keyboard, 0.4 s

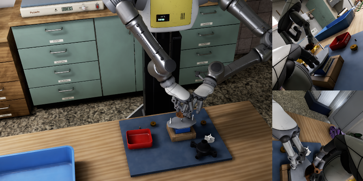R 171 912 1070, 0 100 -1, 86 0 -51, 15, tips 16 35 133, 25 67 135, 8 65 135, -11 47 60. L 234 982 1140, -24 91 -33, 55 41 73, 85, tips 11 -2 134, 26 -103 136, 7 -104 135, -11 -43 71. Base. Camera 1061, -2 59 80, 100 3 0

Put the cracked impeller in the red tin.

R> a80 f12 s16 x14 L> r32 s1 i1 q3 x26 thumb 2 -7 0 index 0 10 0 middle 0 8 0
